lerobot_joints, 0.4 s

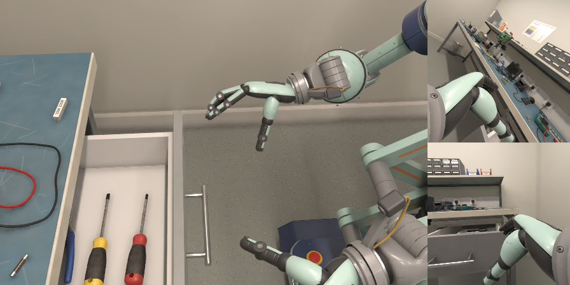R joints 18 28 -34 137 -8 -69 79, 518 -91 125, 58 50 -65, 82 -37 44, 96, tips 15 -12 123, 21 106 124, 4 106 125, -13 107 122. L joints 22 25 -5 139 -7 -83 111, 559 291 266, 92 -35 -19, -35 -94 1, 96, tips 15 12 123, 21 -106 124, 4 -106 125, -13 -107 122. Torso joints 174. Camera 601 500 761, -4 -66 -75, -100 6 0
{"right_j1.pos": 17.5, "right_j2.pos": 28.2, "right_j3.pos": -33.9, "right_j4.pos": 137.0, "right_j5.pos": -8.5, "right_j6.pos": -69.2, "right_j7.pos": 79.5, "right_grip.pos": 100, "right_thumb_x.pos": 14.9, "right_thumb_y.pos": -12.0, "right_thumb_z.pos": 123.1, "right_index_x.pos": 21.1, "right_index_y.pos": 105.7, "right_index_z.pos": 124.2, "right_middle_x.pos": 3.9, "right_middle_y.pos": 106.3, "right_middle_z.pos": 125.3, "right_ring_x.pos": -12.5, "right_ring_y.pos": 106.7, "right_ring_z.pos": 121.6, "left_j1.pos": 21.8, "left_j2.pos": 24.7, "left_j3.pos": -4.9, "left_j4.pos": 138.6, "left_j5.pos": -7.4, "left_j6.pos": -83.1, "left_j7.pos": 111.1, "left_grip.pos": 100, "left_thumb_x.pos": 15.0, "left_thumb_y.pos": 11.9, "left_thumb_z.pos": 123.1, "left_index_x.pos": 21.1, "left_index_y.pos": -105.6, "left_index_z.pos": 124.2, "left_middle_x.pos": 4.0, "left_middle_y.pos": -106.2, "left_middle_z.pos": 125.3, "left_ring_x.pos": -12.6, "left_ring_y.pos": -106.9, "left_ring_z.pos": 121.5, "t1.pos": 173.8}

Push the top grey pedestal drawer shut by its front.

{"right_j1.pos": 18.6, "right_j2.pos": 26.5, "right_j3.pos": -40.3, "right_j4.pos": 131.6, "right_j5.pos": -14.3, "right_j6.pos": -67.8, "right_j7.pos": 74.0, "right_grip.pos": 100, "right_thumb_x.pos": 14.9, "right_thumb_y.pos": -12.0, "right_thumb_z.pos": 123.1, "right_index_x.pos": 21.1, "right_index_y.pos": 105.6, "right_index_z.pos": 124.3, "right_middle_x.pos": 3.9, "right_middle_y.pos": 106.3, "right_middle_z.pos": 125.3, "right_ring_x.pos": -12.6, "right_ring_y.pos": 106.7, "right_ring_z.pos": 121.6, "left_j1.pos": 21.8, "left_j2.pos": 24.7, "left_j3.pos": -4.9, "left_j4.pos": 138.6, "left_j5.pos": -7.4, "left_j6.pos": -83.1, "left_j7.pos": 111.1, "left_grip.pos": 100, "left_thumb_x.pos": 15.0, "left_thumb_y.pos": 11.9, "left_thumb_z.pos": 123.1, "left_index_x.pos": 21.1, "left_index_y.pos": -105.6, "left_index_z.pos": 124.2, "left_middle_x.pos": 4.0, "left_middle_y.pos": -106.2, "left_middle_z.pos": 125.3, "left_ring_x.pos": -12.6, "left_ring_y.pos": -106.9, "left_ring_z.pos": 121.5, "t1.pos": 173.9}
